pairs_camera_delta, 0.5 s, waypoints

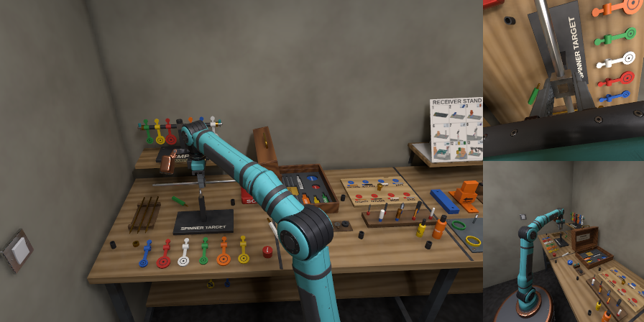R -162 88 1243, 4 85 52, 2 52 -86, 28. Base. Camera 939, -4 -86 -52

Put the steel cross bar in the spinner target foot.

position x=-14 y=+5 z=+7 rotation rx=+0.0 ry=-0.1 rz=+0.1 grip=-28 | base forward=+0 left=+0 turn_left=+0.0
